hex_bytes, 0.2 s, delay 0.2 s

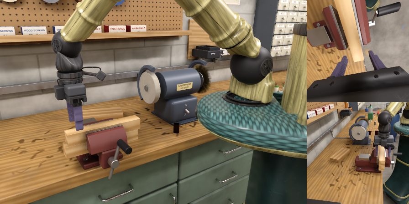R -227 290 663, 0 100 0, 53 0 -85, 64. Camera 1366, 0 33 95, 100 0 0

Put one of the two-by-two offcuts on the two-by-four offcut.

8097E190E8017FE81C6B6
